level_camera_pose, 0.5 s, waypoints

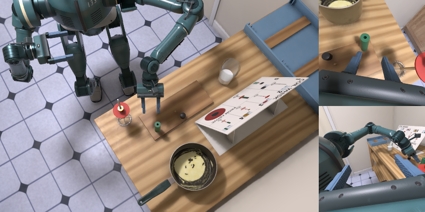R -354 1032 625, 94 14 30, 31 -10 -94, 110. L -21 1214 412, 2 75 -66, -100 1 -3, 50. Base. Camera 1331, 1 94 33, 100 -1 0
R412758406594514530531490406110 L495804353502575434400501497050 B500500500

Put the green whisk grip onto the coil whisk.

R411758406 L502810351500576435400501500050
